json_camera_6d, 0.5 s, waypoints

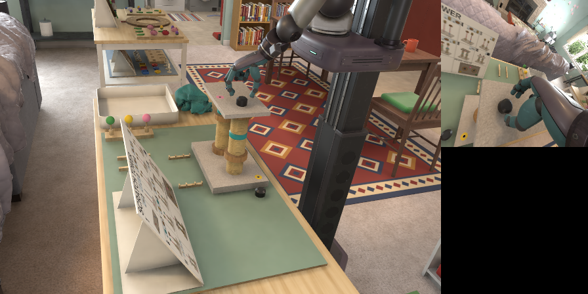R 67 -171 1155, -7 85 53, -98 -17 13, 47, tips 14 16 124, 24 77 125, 6 77 125, -10 40 66, -21 39 60. Base. Camera 773, 8 -86 -51
{"arm": {"position": [0.067, -0.171, 1.155], "rotation": [-0.198, 0.505, -0.840, -0.978, -0.165, 0.131], "gripper": 0.047, "thumb": [0.014, 0.016, 0.124], "index": [0.024, 0.077, 0.125], "middle": [0.006, 0.077, 0.125], "ring": [-0.010, 0.040, 0.066], "little": [-0.021, 0.039, 0.060]}, "base": [0.000, 0.000, 0.000]}

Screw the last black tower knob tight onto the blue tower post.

{"arm": {"position": [0.070, -0.185, 1.141], "rotation": [0.602, 0.445, -0.663, -0.795, 0.255, -0.551], "gripper": 0.047, "thumb": [0.015, 0.015, 0.124], "index": [0.024, 0.078, 0.125], "middle": [0.007, 0.077, 0.125], "ring": [-0.010, 0.040, 0.066], "little": [-0.021, 0.039, 0.060]}, "base": [0.000, 0.000, 0.000]}
